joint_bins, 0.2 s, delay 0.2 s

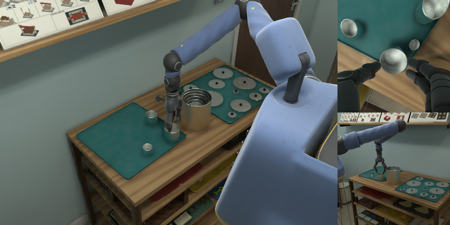R joints 109 41 -124 119 -65 3 -126, 656 -227 952, 0 1 -100, 34 -94 -1, 60, tips 0 -42 177, 15 41 178, -15 41 178. Torso joints 766. Base. Camera -160 812 2081, 49 -61 -63, -78 -62 -1

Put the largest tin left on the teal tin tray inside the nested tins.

125 128 127 126 130 126 126 102 128 128 128 128 128 128 128 128 128 128 128 128 128
